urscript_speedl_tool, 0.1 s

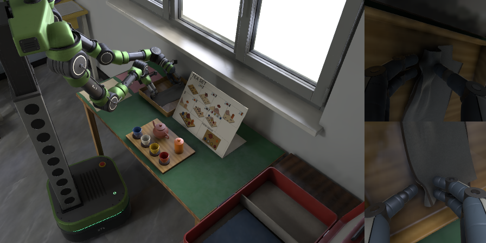R -177 1307 1637, 42 90 -10, 39 -28 -88, 22, tips 0 -20 146, 12 19 147, -12 19 147. L -29 1300 1739, 47 87 -16, 61 -45 -65, 23, tips 0 21 145, 12 -19 147, -12 -19 146. Base. Camera 1338, 0 69 73, 100 0 0

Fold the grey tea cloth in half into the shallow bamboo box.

speedl(in_tool([0.004, -0.016, -0.022, 0.00, 0.00, 0.00]), a=5) # right
rq_move(196) # right
set_thumb([0.000, -0.014, -0.001]) # right
set_index([0.000, 0.019, 0.000]) # right
set_middle([0.000, 0.019, 0.000]) # right
speedl(in_tool([0.005, -0.010, -0.023, 0.00, 0.00, 0.00]), a=5) # left
rq_move(193) # left
set_thumb([0.000, 0.016, 0.000]) # left
set_index([0.000, -0.014, 0.001]) # left
set_middle([0.000, -0.014, 0.000]) # left
set_base([0.000, 0.000, 0.00])
